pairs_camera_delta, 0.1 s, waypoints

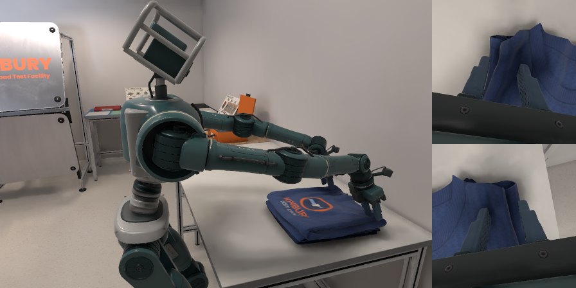R 543 240 954, 42 86 30, 25 21 -95, 38. L 474 173 1170, 38 79 47, 29 39 -88, 38. Base. Camera 581, -1 -96 -28

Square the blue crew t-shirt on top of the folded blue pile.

R: position x=+2 y=+6 z=+3 rotation rx=+0.7 ry=-0.1 rz=-0.9 | L: position x=+2 y=+7 z=+2 rotation rx=-0.3 ry=+0.2 rz=-0.7 | base forward=+0 left=-1 turn_left=+0.0
